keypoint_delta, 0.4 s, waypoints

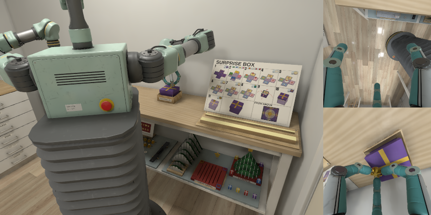R 50 418 1160, 13 99 -8, 1 8 100, 24, tips 0 -23 132, 16 9 132, -17 9 133. L -565 287 1044, 0 100 0, 100 0 9, 142, tips 0 82 147, 71 -41 147, -71 -41 147. Base. Camera 1342, -2 44 90, 100 4 0

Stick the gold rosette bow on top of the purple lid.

R480507521500501517500499488t500503498i497498499m505498497 L500500500 B500500500
